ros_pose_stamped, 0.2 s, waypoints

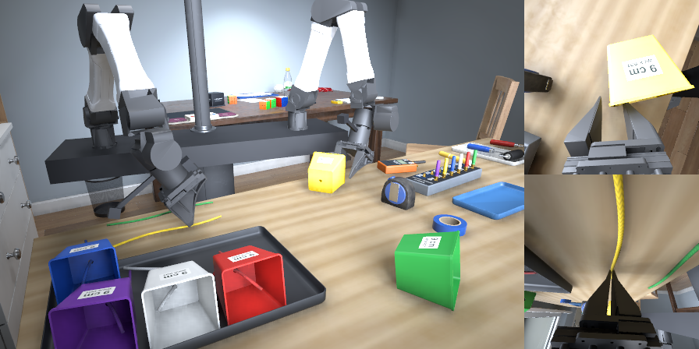R 438 -108 14, -6 56 -83, -99 -11 -1, 2. L 337 325 37, 30 -39 -87, -77 -63 2, 35. Camera 1145 -143 364, -90 26 -34, 29 96 -3
right_pose: {position: {x: 0.4383, y: -0.1082, z: 0.0136}, orientation: {x: -0.714, y: 0.636, z: 0.216, w: 0.197}}
right_gripper: {position: 0.0023}
left_pose: {position: {x: 0.3375, y: 0.3247, z: 0.0371}, orientation: {x: 0.875, y: -0.413, z: 0.226, w: 0.116}}
left_gripper: {position: 0.0350}

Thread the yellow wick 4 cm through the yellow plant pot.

right_pose: {position: {x: 0.4381, y: -0.1083, z: 0.0136}, orientation: {x: -0.715, y: 0.636, z: 0.216, w: 0.196}}
right_gripper: {position: 0.0000}
left_pose: {position: {x: 0.3423, y: 0.3181, z: 0.0314}, orientation: {x: 0.874, y: -0.413, z: 0.226, w: 0.116}}
